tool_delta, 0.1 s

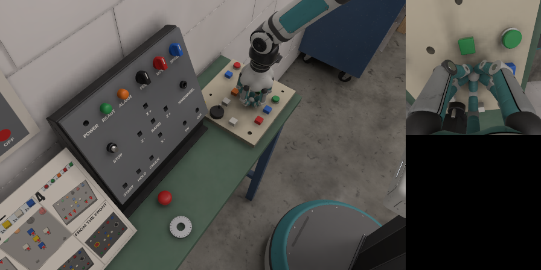R 188 815 696, 0 100 0, -16 0 -99, 16, tips 0 -15 146, 15 -5 146, 10 14 146, -10 13 146, -15 -5 146. Base. Camera 831, 3 83 56, 100 -4 0

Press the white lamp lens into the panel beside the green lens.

R500500494500500500485t500513492i482506489m489484488r511485489l518506489 B500500500
